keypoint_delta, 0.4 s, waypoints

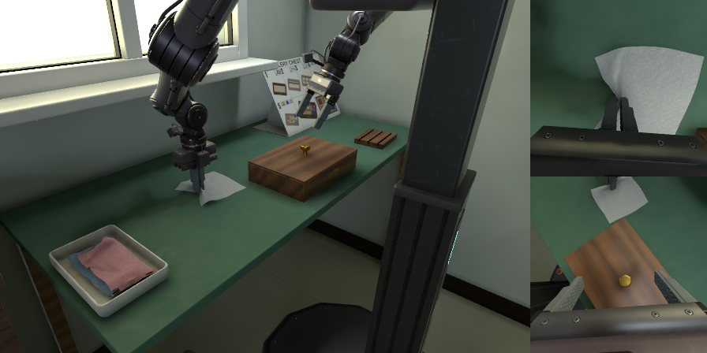R 123 298 963, -44 88 -15, -32 0 95, 110. L -188 461 854, 0 100 0, 70 0 71, 5. Base. Camera 482, 0 45 89, 100 0 0

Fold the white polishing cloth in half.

R500500500501500500501499500 L514479512497500499504500506 B500500500
